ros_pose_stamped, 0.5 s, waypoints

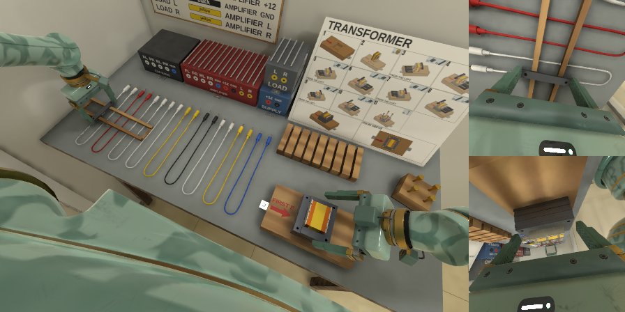R 329 -103 82, -1 70 -71, -100 -1 0, 110. L 396 650 25, 0 0 -100, -100 5 0, 95. Base. Head 25 60. Camera 127 29 576, 46 22 -86, 43 -90 0
right_pose: {position: {x: 0.3288, y: -0.1028, z: 0.0820}, orientation: {x: -0.658, y: 0.650, z: 0.269, w: 0.268}}
right_gripper: {position: 0.1100}
left_pose: {position: {x: 0.3956, y: 0.6496, z: 0.0245}, orientation: {x: 0.688, y: -0.725, z: 0.000, w: 0.001}}
left_gripper: {position: 0.0951}
base: {forward: 0.0000, left: 0.0000, turn_left: 0.000}
head: {pan: 0.442, tilt: 1.039}

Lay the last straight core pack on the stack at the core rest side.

right_pose: {position: {x: 0.3347, y: -0.1147, z: 0.0969}, orientation: {x: -0.667, y: 0.647, z: 0.259, w: 0.264}}
left_pose: {position: {x: 0.3945, y: 0.6398, z: 0.0375}, orientation: {x: 0.682, y: -0.731, z: 0.000, w: 0.001}}
left_gripper: {position: 0.0850}
base: {forward: 0.0000, left: 0.0001, turn_left: 0.000}
head: {pan: 0.444, tilt: 1.037}
